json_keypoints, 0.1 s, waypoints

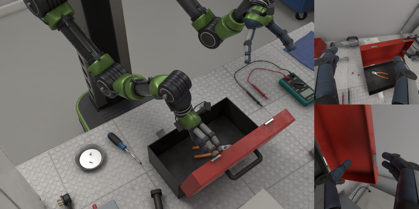R 788 -4 320, 82 16 -55, 56 -3 82, 72, tips 0 -45 145, 12 44 146, -12 44 147. L 672 292 482, 80 -17 -57, -23 -97 -4, 126, tips 0 75 145, 12 -74 147, -12 -74 147. Camera 1177 -381 1251, -54 28 -80, 51 86 -4
{"right": {"points": [690.4, -22.7, 386.6, 762.4, -2.2, 282.1, 814.5, -5.1, 358.1], "thumb": [0.0, -45.4, 145.2], "index": [11.5, 43.7, 146.3], "middle": [-11.5, 44.0, 146.8]}, "left": {"points": [576.0, 312.4, 550.2, 655.6, 221.2, 478.9, 689.1, 363.3, 484.4], "thumb": [0.0, 75.2, 145.4], "index": [11.5, -74.1, 146.5], "middle": [-11.5, -74.1, 146.5]}}

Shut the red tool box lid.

{"right": {"points": [773.3, -11.1, 364.2, 818.9, -8.2, 244.0, 887.8, -2.6, 306.2], "thumb": [0.0, -45.7, 145.2], "index": [11.5, 44.0, 146.3], "middle": [-11.5, 43.7, 146.8]}, "left": {"points": [577.1, 312.6, 550.4, 655.1, 220.8, 478.2, 690.3, 362.5, 483.8]}}
